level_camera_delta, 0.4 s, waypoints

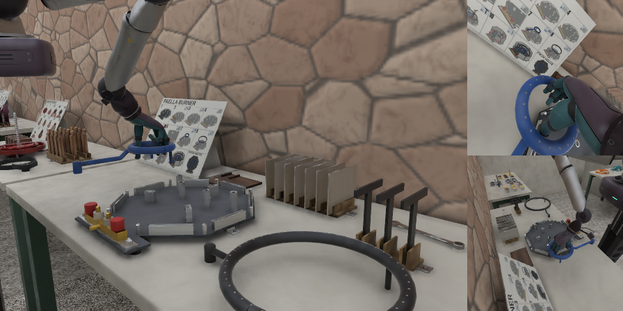R -272 242 1168, 1 100 1, 73 -1 68, 66, tips 6 -2 125, 21 92 127, 4 68 125, -12 82 125, -19 34 62. Base. Camera 1189, 0 22 98, 100 2 0

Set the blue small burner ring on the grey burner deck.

R557467409501501499530t502470488i505514497r494514499l500500500
